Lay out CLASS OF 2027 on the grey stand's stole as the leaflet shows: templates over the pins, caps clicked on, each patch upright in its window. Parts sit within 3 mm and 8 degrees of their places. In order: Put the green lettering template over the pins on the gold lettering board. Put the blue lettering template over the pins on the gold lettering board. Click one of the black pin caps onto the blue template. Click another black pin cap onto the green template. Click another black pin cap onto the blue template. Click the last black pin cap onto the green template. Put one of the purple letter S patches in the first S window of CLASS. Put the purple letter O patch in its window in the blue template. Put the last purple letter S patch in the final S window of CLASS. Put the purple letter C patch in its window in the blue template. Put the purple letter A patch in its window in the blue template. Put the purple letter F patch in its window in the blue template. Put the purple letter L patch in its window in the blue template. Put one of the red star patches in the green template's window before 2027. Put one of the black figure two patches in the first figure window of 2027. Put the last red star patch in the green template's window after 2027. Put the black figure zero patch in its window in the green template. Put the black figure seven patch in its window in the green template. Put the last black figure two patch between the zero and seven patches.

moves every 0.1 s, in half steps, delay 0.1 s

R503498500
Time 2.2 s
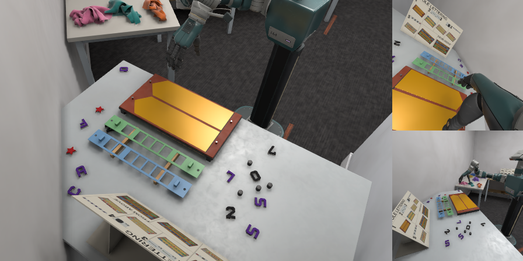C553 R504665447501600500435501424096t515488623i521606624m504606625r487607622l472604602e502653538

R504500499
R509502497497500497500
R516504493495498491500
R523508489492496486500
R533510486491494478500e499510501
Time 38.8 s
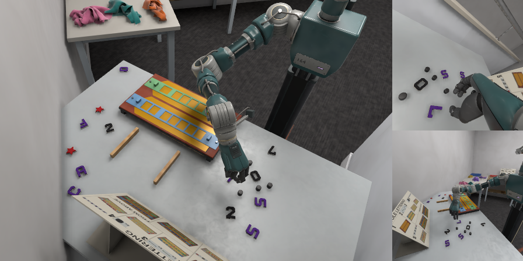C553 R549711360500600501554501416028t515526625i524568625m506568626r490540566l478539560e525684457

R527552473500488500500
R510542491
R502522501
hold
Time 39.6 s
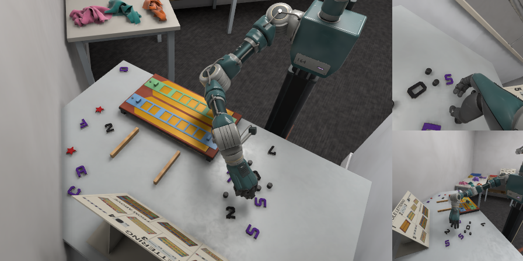C553 R555722353500600500563500422028t515526625i524568625m506568626r490540566l478539560e532687450

R484496496
R462494493
R435492487
R416492485
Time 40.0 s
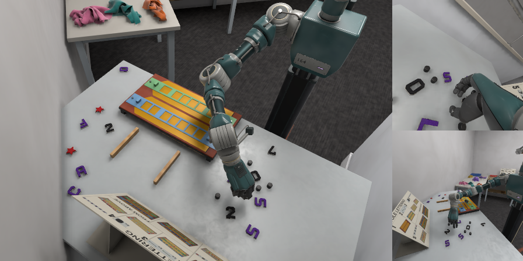C553 R550721352500600501563500422028t515526625i524568625m506568626r490540566l478539560e531685449

R428498487499502502500
R456504493
R482504498
hold
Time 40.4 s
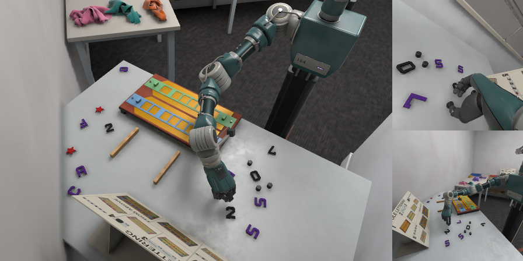C553 R537721350500600500562500422028t515526625i524568625m506568626r490540566l478539560e531682447

hold
hold
hold
hold
R502512501
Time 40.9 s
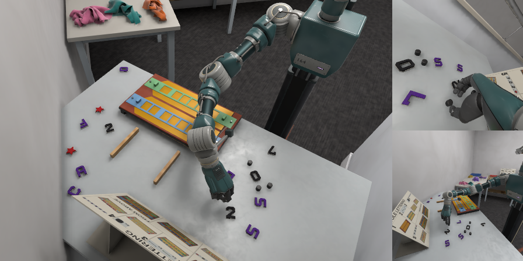C553 R536722350500600500562500422028t515526625i524568625m506568626r490540566l478539560e532682447

R502524501e503502497
R502528501500498500500
R502524501
R504522501
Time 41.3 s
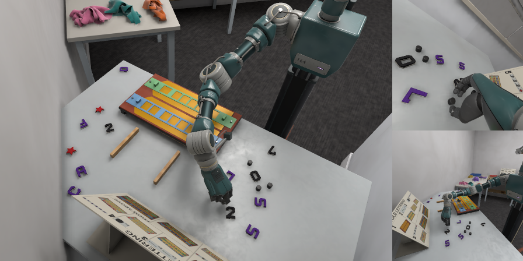C553 R535727350500600500563500422028t515526625i524568625m506568626r490540566l478539560e532683446

R504516501
hold
hold
Rt500504500i500498500m500497500
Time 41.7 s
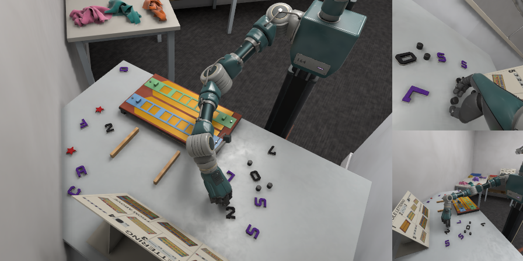C553 R536729350500600500563500422028t515526625i524568625m506568626r490540566l478539560e533684446

Rt500506500i500496500m500494500
hold
Rt500505500i500496500m500494500
Rt500505500i500496500m500494500
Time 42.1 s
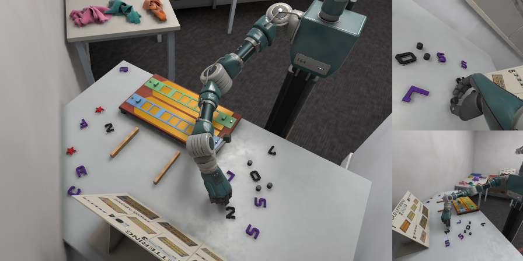C553 R536729350500600500563500422016t515532625i524564625m506562626r490540566l478539560e533684446

Rt500505500i500496500m500494500
Rt500500499i500496500m500499499
Ri500496500
Rt500500499i500495500
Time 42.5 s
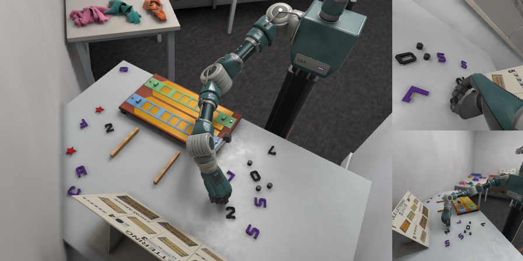C553 R536729350500600500563500422013t515532624i524559625m507560626r490540566l478539560e533684446

Rt500504499i500500499m500497499
Rt501511497i499498498m499495498r500500498l501500498
Rt501510498i499499499r500500497
R502490501t501510497i499496499l501500497
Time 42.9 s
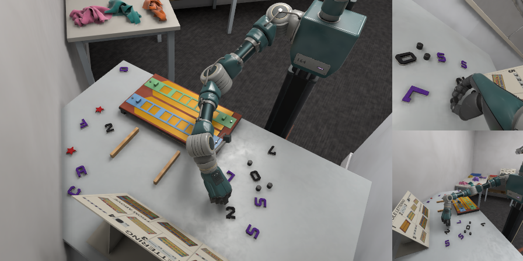C553 R536729350500600500563500422010t515534624i524559625m506559625r490540565l479539559e533684446

R504478501t501510497i499495499m500494498r500500497
R503468503t501511497i499494498r500500497l501500497
R497462508r500500497
R480454527500504500500t500511497r500500497l500500498
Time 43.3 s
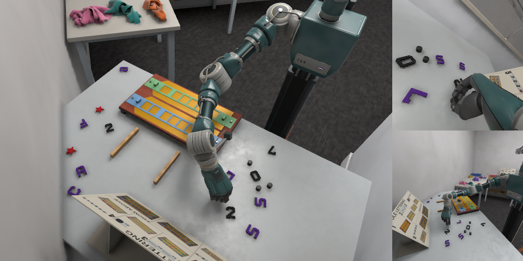C553 R535724350499600500563501422009t516534624i523559625m506559625r490540561l479539555e531682447

R461452550500510500500t500512496m500494497r500501497l500500498
R445464571500518500500t500513496i499494498m500493497l500501498
R437480580500524500500t501515495i499493498m500492496r500501498l500501498
R435490581501526498500r500501498l500501498e456502586
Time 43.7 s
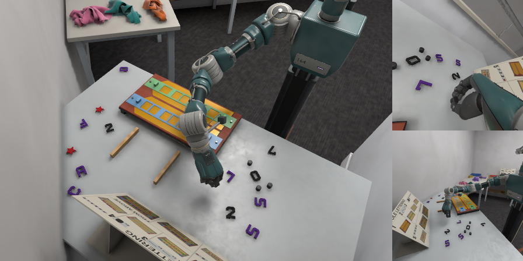C553 R524716364499600500553500415009t515534624i523559625m506558625r490541558l478540553e522683462

R433490580501524498500
R432490582500524500500r500501499l500501499
R432492582500526500500r500501499
R432492582500526500500
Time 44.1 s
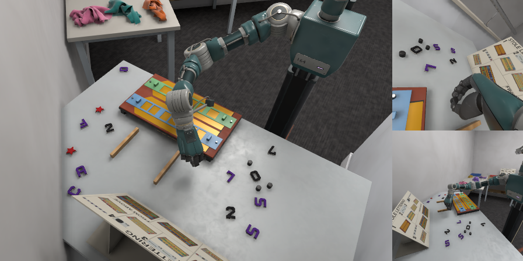C553 R509714381500600500536500407009t515534624i524559625m507558625r490542556l478541551e515682481

R434492583500526500500
R434490583500526500500
R433490580500526500500
R433492580502526501500
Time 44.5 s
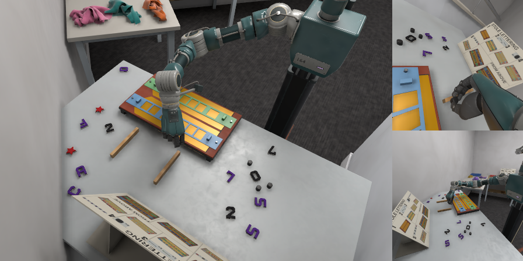C553 R494713399500600499517499401009t515534624i524559625m507558625r490542556l478542551e511679499

R432492582502524501500
R432490582500524500500
R432490582500526500500e499464568
R434490583502526501500
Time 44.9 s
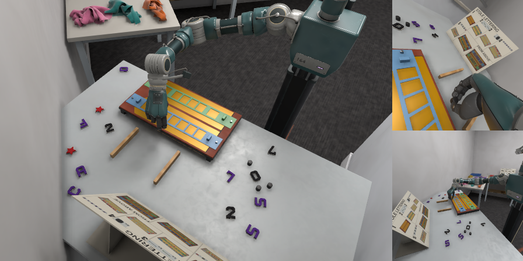C553 R479711416500600500498500400009t515534624i524559625m507558625r490542556l478542551e511673514

R434490583502526501500
R432490582500526500500
R432490582500526500500
R432492582500526500500
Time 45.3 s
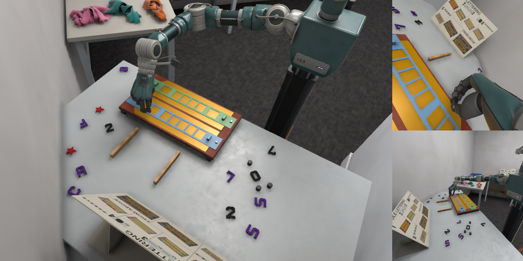C553 R464709434500600500479500402009t515534624i524559625m507558625r490542556l478542551e512664526

R433492580500524500500
R436496577500520500500
R443504571501514503500
R463516550
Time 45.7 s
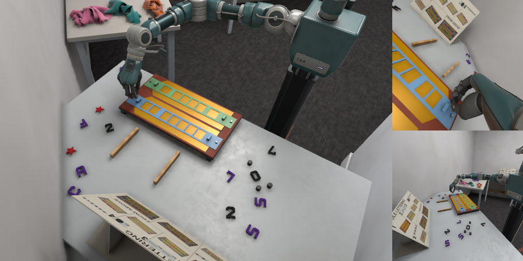C553 R450709450500600500465500406009t515534624i524559625m507558625r490542556l478542551e514658532

R482522526
R497516509500500500500
hold
R504498501
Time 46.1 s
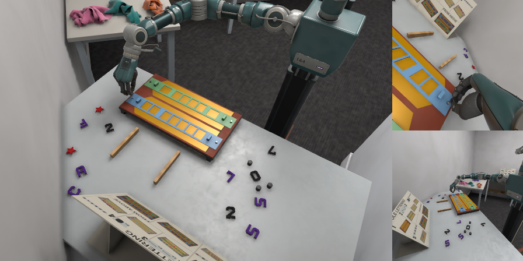C553 R447712454500600500464500407009t515534624i524559625m507558625r490542556l478542551e514658533

hold
hold
R504504499
R506512500
R506516500
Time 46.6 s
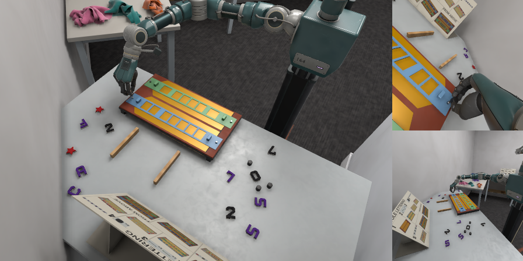C553 R447714454500600500464500407009t515534624i524559625m507558625r490542556l478542551e514659533

R506514502
R504512501
R504512501
R504510499
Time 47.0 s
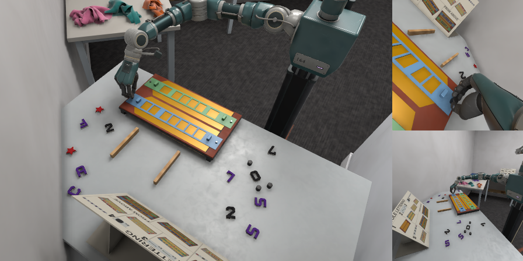C553 R448717454500600500464500407009t515534624i524559625m507558625r490542556l478542551e514659533

R504508499
hold
R502500501
hold
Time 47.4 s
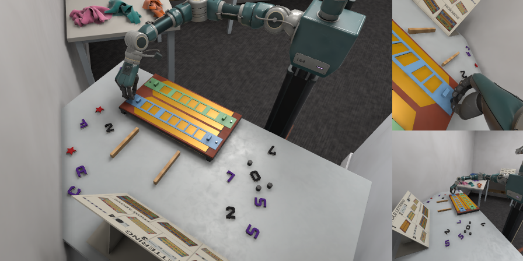C553 R448718454500600500464500407009t515534624i524559625m507558625r490542556l478542551e514660532

hold
Rt501518494i498491497m499490496r499501500
R504500501t502524491i498489496m499488494
R504502501t502524490m499487493
R504504501t502525490i498488495m499486493
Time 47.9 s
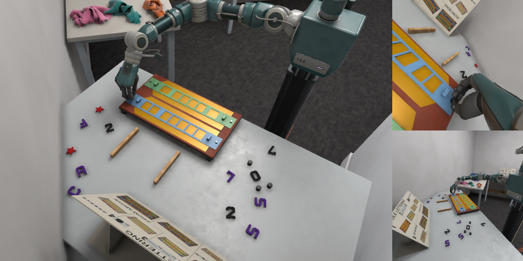C553 R448719454500600500464500407008t515535624i524558625m506558625r490543556l478542551e514660532

R502504501
R504506501
R504508501
R504510501
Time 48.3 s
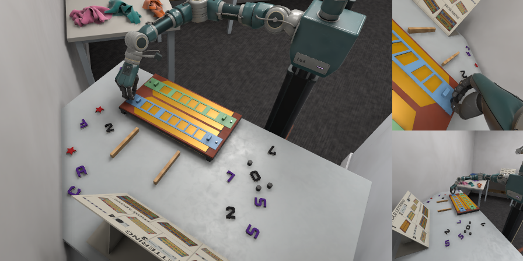C553 R448719454499600500464500407008t515535624i524558625m506558625r490543556l478542551e514660532

R504512501
hold
hold
hold
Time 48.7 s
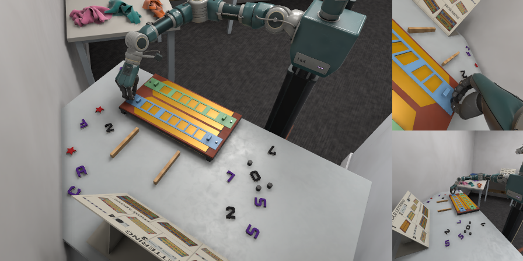C553 R448719454499600500464499407008t515535624i524558625m506557625r490543556l478542551e514661532

R504504501
R504498501
R504494501
R504494501
R504494501
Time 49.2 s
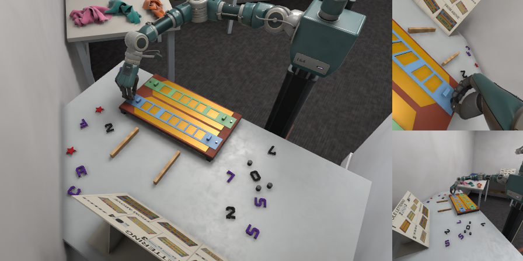C553 R448719454500600500464500407008t515535624i524558625m506558625r490543556l478542551e514660532

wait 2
Rt501513496i499494498m500493497
Rt500499500i500499500m500499500
Ri500501500m500501500
Rt500499500i500502500m500501500
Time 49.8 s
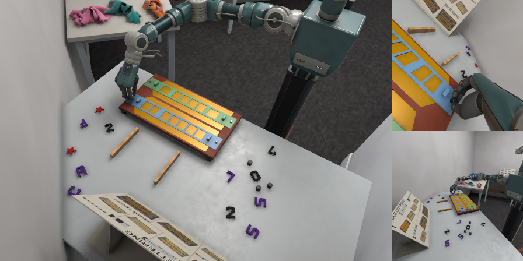C553 R448719454500600500464500407011t515533625i524559625m506559626r490543556l478542551e514660532

R504496501t500499499m500502499
Rt500498500i500502500m500502500
Rt500495500i500506500m500507499r500498503l501498502
Rm500506500r501497504l501497503
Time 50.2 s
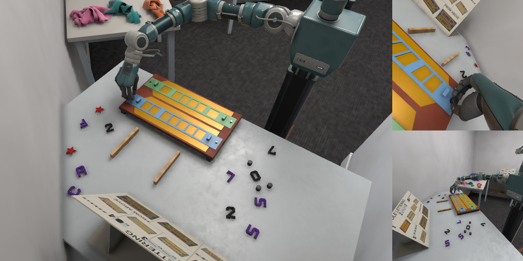C553 R448718454500600500464500407017t515530624i524563625m506563625r490542557l478541552e514660532

Rr500498506l500499505
Rl500500503
Rl500500502
Rr500500502l501500502
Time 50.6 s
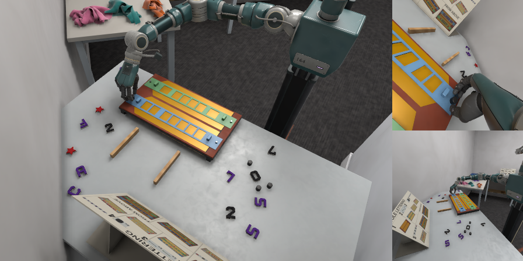C553 R448718454500600500464500407024t515528624i524566625m506567625r490540564l479539557e514660532

Rr500500502
Rr500500502l501500502
Rr500500502l500500502
R504494501t500498500i499502500m500502500
R504484501
R504472499m500501500
R508466496
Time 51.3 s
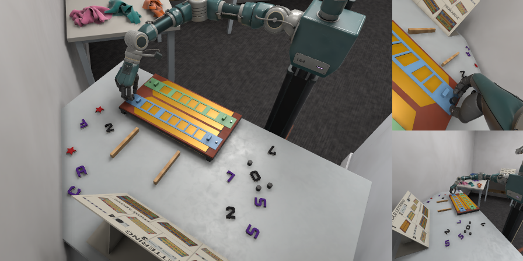C553 R448717454500600500464500407027t515526624i523568625m506568625r490540566l478539559e514659533

R527466484500498500500
R553470464500492500500
R575480446500486500500
R586490437500478500500
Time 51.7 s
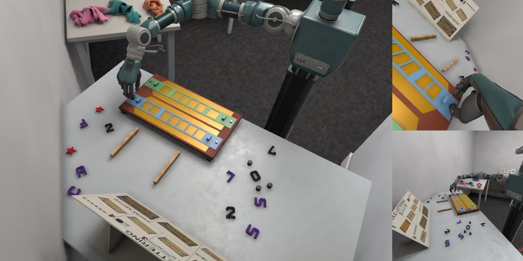C553 R453711450500600500466500406028t515526624i523568625m506568625r490540566l478539559e514657534

R589496436500472500500
R589498436498470499500e493520478
R589500436498470499500e493530472
R589498436500472500500e493534468
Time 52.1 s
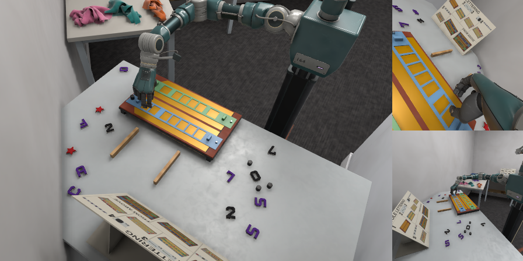C553 R471710436499600500485500401028t515526624i523568625m506568625r490540566l478539559e514660531

R589500436500472500500
R589498434500470500500
R591500435501470498500
R589498436501472498500
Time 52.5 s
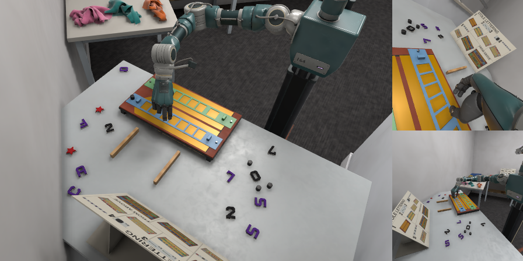C553 R492710420499600500509500400028t515526624i523568625m506568625r490540566l478539559e512670520

R589498436500472500500
R589498436500470500500
R589498436500470500500
R589500436498472499500
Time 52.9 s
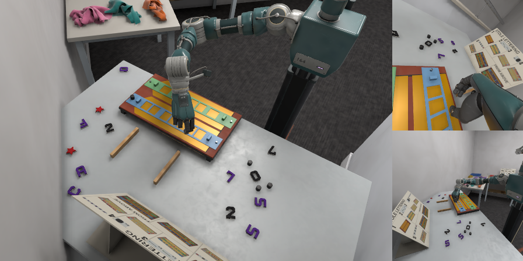C553 R508710408500600500528500404028t515526624i523568625m506568625r490540566l478539559e511676509

R589500436498472499500
R589498436500470500500
R589498436500470500500
R589498436500472500500
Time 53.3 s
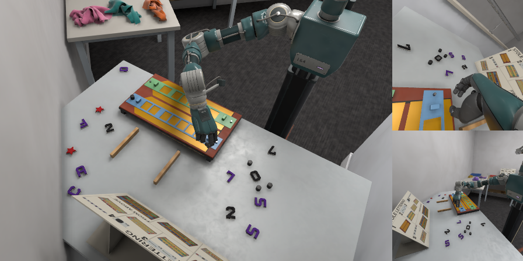C553 R529710392500600500550500414028t515526624i523568625m506568625r490540566l478539559e514684487

R589498436500472500500e522506414
R589498436500472500500
R589500436500470500500
R589500436498470499500
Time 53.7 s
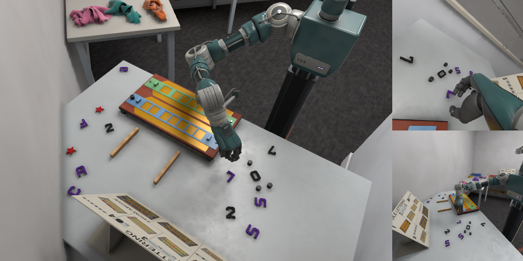C553 R547710378500600501568500426028t515526624i523568625m506568625r490540566l478539559e520685468

R589500436497472501500
R588504438499472502500
R580518444500476500500
R566540453500482500500
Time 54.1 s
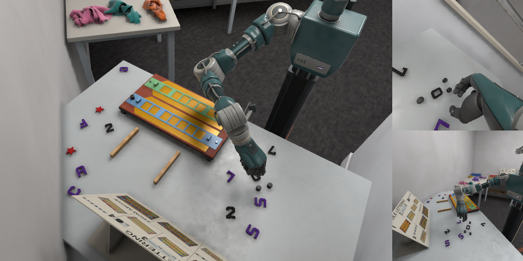C553 R565711364500600500582500443028t515526624i523568625m506568625r490540566l478539559e530684450

R545552469498490499500
R522548487498496499500
R507532498
R501514503
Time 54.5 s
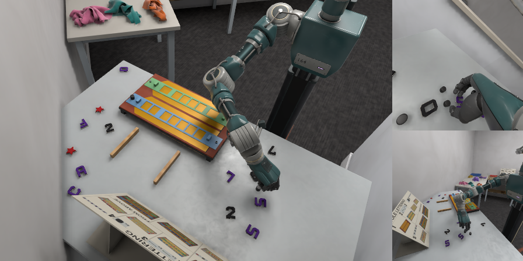C553 R573721358500600501586500448028t515526624i523568625m506568625r490540566l478539559e536688446

hold
hold
hold
R502512501
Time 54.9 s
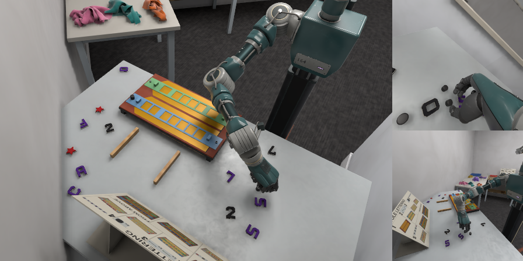C553 R573722358500600500585500448028t515526624i523568625m506568625r490540566l478539559e536688447

R502522501499500502500
R504528501
R504526501
R504522501
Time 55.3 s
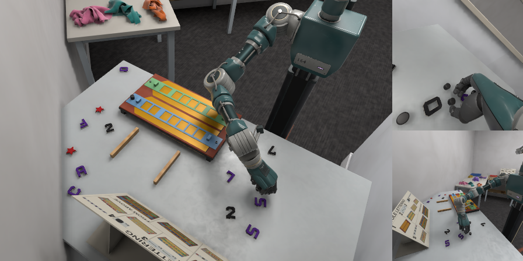C553 R573727358500600500585500448028t515526624i523568625m506568625r490540566l478539559e537690447

R502514501
R502508501
hold
hold
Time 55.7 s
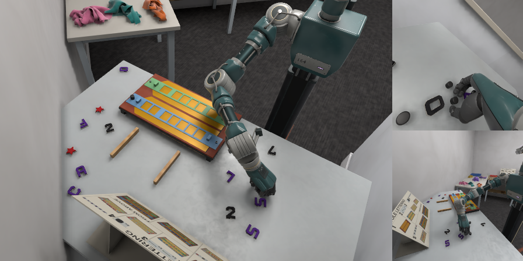C553 R573729358500600500585500448028t515526624i523568625m506568625r490540566l478539559e537691448

Rt500503500i500498500m500497500
Rt500505500i500496500m500495500
Rm500495500
Rt500504500i500496500m500495500
Rt500504500i500496500m500495500
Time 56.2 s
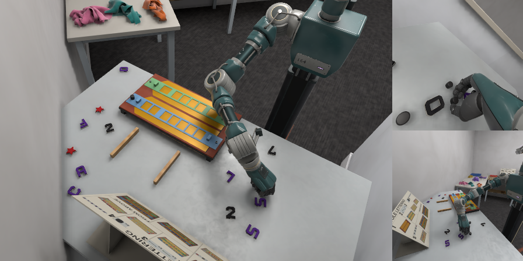C553 R573729358500600500585500448017t515531624i523564625m506562625r490540566l478539559e537691448

Rt500504500i500496500m500495500
Rt500504500i500496500m500495500
Rt500499500i500496500m500500499
Rt500502499i501500500m500498499
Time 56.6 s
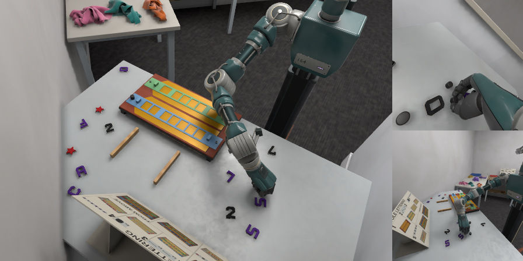C553 R573729358500600500585500448012t515532625i523560626m506559626r490540566l478539559e537691448

Rt501509497i500498499m500496498r500500499l501500499
Rt501515496i499496498m499494498r500500497l501500497
Rt501513496i499495498
Rm500494498r500500497l501500497
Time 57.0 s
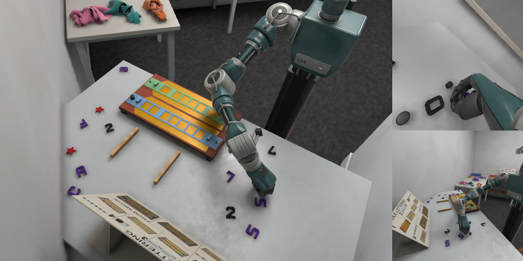C553 R573729358500600500585500448010t516535624i524560625m506559625r490540563l479539557e537691448

Rr500500497
Rt500510497i499494498l500500498
Rr500500497l500500498
hold
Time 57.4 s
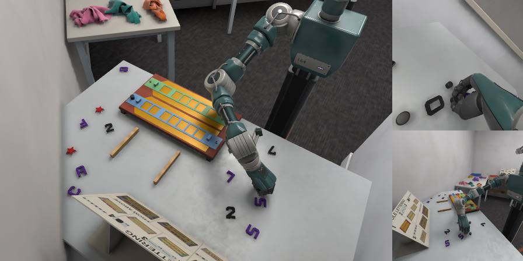C553 R573729358500600500585500448010t515535624i524560625m507559625r490540561l479539555e537691448

Rr500501497l500501498
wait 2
R503490503r500501499l500501499
R503480503
R502468501
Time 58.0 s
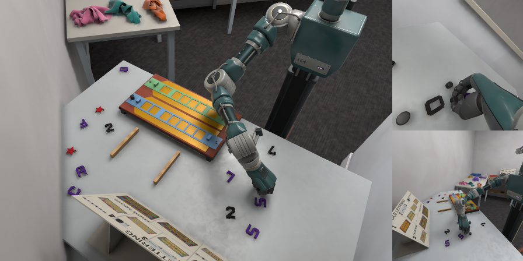C553 R573729359500600500585500448010t515534624i524560625m507559626r490541557l478541552e537691448

R502460501t501511497r500501499l500501499
R494440511500504500500e478472501
R483426524500510500500
R462434546500518500500
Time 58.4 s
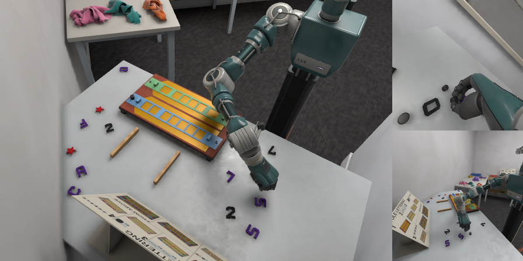C553 R572718360499600500584500446010t515534624i524560625m507558626r490542556l478542551e532686449

R445456565500524500500
R434478576500526500500t501512496m499493497r499501500
R434492578500526500500t501514495i498494498m499492496
R434498578503526499500t501515495i498493498
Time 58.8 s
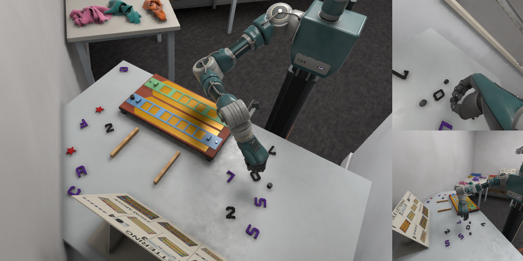C553 R559709374499600499574500432009t515535624i524560625m506558625r490543556l478542551e521686466

R431498579503528499500t502516494i498492497m500492496
R431498579500528500500
R431498579500526500500
R431498579502526501500
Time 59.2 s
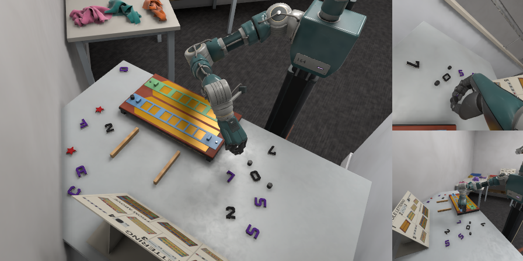C553 R546709389500600499560500420009t516535624i523560625m507558625r489543556l478542551e516685483

R431498579502526501500
R432498577500526500500t500510497i499494499m499494498
R432498577500526500500
R431498579500528500500i499494498e498440606
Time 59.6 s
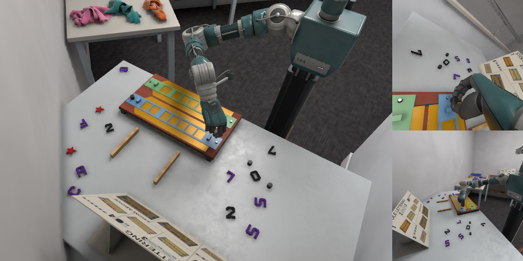C553 R529709408500600499541500409009t516535624i523560625m506558625r489543556l478542551e512677511

R431496579502528501500e503426605
R431496579502526501500
R432498578500526500500
R431498579500526500500
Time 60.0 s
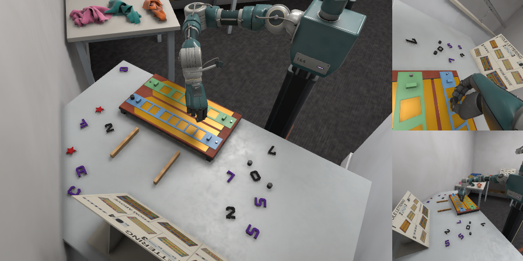C553 R513708425500600500522500402009t516534624i523560625m506558625r489543556l478542551e514660532

R431496579500526500500
R431496579500528500500
R431496579500528500500
R431498579502528501500t499511496
